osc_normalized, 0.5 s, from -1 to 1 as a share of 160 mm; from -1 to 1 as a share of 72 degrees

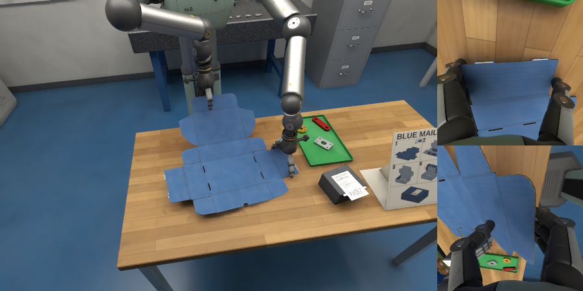R 356 -38 209, 13 0 -99, -99 0 -13, 55, tips 0 -37 145, 23 36 146, 0 35 146, -23 37 147. L 615 241 12, 0 0 -100, 100 -1 0, 126, tips 0 83 140, 23 -80 143, 0 -80 143, -23 -81 144. Base. Camera 1251 -165 869, -68 12 -72, 22 97 -4

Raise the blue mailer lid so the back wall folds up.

[0.663, 0.003, 0.427, 0.003, -0.064, 0.000, 0.13, 0.000, 0.000, 0.000, 0.000, 0.000, 0.000, 0.000, 0.000, 0.000, 0.000, -0.007, 0.000, 0.001, 0.002, -0.001, 0.000, 0.000, 0.000, -0.99, 0.000, -0.016, 0.009, 0.000, 0.009, 0.003, 0.000, 0.012, 0.002, 0.000, 0.019, 0.003, 0.000, 0.000, 0.000]
